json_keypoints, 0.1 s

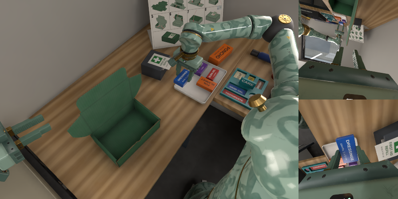R 483 -324 109, 1 0 -100, 100 -4 1, 49. L 640 196 281, -11 -96 -24, 99 -11 -1, 30. Base. Camera 261 198 724, 36 -44 -82, -80 -60 -2
{"right": {"points": [482.2, -323.6, 228.6, 448.5, -322.5, 108.4, 517.1, -324.9, 108.8]}, "left": {"points": [652.5, 312.3, 310.0, 664.7, 193.8, 280.7, 614.7, 199.2, 281.4]}, "base": [0.0, 0.0, 0.000]}

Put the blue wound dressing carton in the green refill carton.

{"right": {"points": [488.9, -266.9, 232.0, 457.5, -265.3, 111.9, 521.4, -268.7, 112.1]}, "left": {"points": [652.6, 312.2, 309.6, 664.8, 193.8, 280.3, 614.8, 199.1, 281.0]}}
